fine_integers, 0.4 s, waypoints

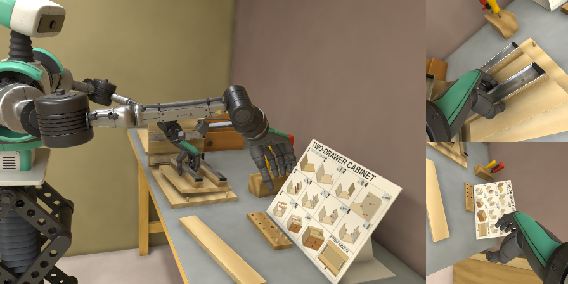R 595 -497 305, 32 -21 -92, 62 78 4, 64, tips 14 7 124, 21 86 126, 4 86 125, -13 87 122, -28 89 109. L 550 152 65, -14 -3 -99, -97 -18 14, 34, tips 14 -22 124, 21 -70 125, 4 -71 125, -13 -71 122, -28 -69 109. Base. Camera 202 -1263 646, 29 91 -30, 96 -29 5
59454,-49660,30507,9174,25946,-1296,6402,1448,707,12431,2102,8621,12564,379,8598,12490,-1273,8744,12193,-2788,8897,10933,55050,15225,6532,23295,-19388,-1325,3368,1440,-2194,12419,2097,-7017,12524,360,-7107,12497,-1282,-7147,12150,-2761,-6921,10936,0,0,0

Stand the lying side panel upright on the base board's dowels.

59379,-49670,30530,9174,25941,-1286,6415,1416,677,12474,2172,8593,12568,376,8662,12520,-1224,8809,12183,-2739,8882,10946,55085,14858,9750,23515,-16020,-2825,1896,2040,-6494,10519,2014,-4525,11653,406,-5782,12032,-1244,-6505,12003,-2705,-6681,10915,22,4,0
